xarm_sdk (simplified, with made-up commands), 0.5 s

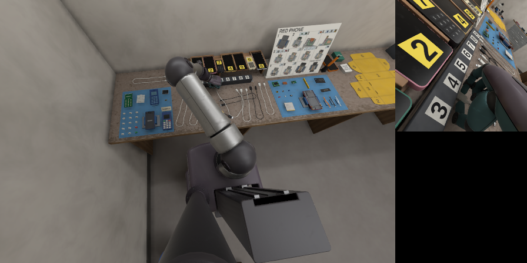R 622 -65 15, -2 -11 -99, 7 -99 11, 7, tips 17 32 106, 18 61 108, 7 45 63, -10 43 56, -22 42 51. Base. Camera -2 147 794, 36 -5 -93, -13 -99 0
arm.set_servo_cartesian([622.0, -65.4, 15.2, 173.6, 1.3, 4.2])
arm.set_gripper_position(58)
arm.move_thumb(16.6, 31.7, 106.5)
arm.move_index(17.9, 61.3, 107.7)
arm.move_middle(6.5, 45.2, 62.9)
arm.move_ring(-10.1, 43.2, 55.7)
arm.move_little(-21.8, 41.6, 51.0)
base.move(0.0, 0.0, 0.0)

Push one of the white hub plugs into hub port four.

arm.set_servo_cartesian([606.0, -64.9, 15.3, 178.3, 0.6, 1.0])
arm.set_gripper_position(94)
arm.move_thumb(17.6, 29.2, 106.7)
arm.move_index(17.9, 64.8, 107.9)
arm.move_middle(6.5, 45.2, 68.9)
arm.move_ring(-10.1, 41.2, 59.7)
arm.move_little(-21.8, 40.6, 54.0)
